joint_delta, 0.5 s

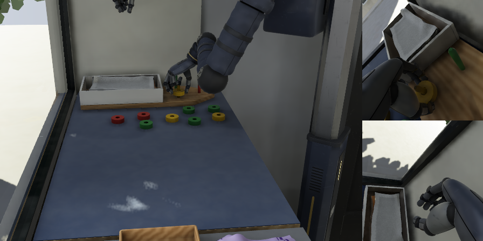R joints 93 -17 -84 49 57 -77 61, 623 195 1293, 0 0 -100, 99 13 0, 20, tips 15 29 124, 21 64 125, 4 65 125, -13 65 121, -28 66 109. L joints 19 17 -55 105 -11 -99 84, 453 94 985, 0 0 -100, -84 -54 0, 41, tips 15 -17 125, 24 -73 126, 6 -73 126, -10 -41 65, -21 -39 59. Torso joints 936. Base. Camera -416 1414 1544, 50 -77 -40, -84 -55 1

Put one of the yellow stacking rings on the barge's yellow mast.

R500500500500500500500499t500500500i500500500m500500500r500500500l500500500 L500500500500500500500508t500504500i500496500m500495500r500500500l500500500 B500500500
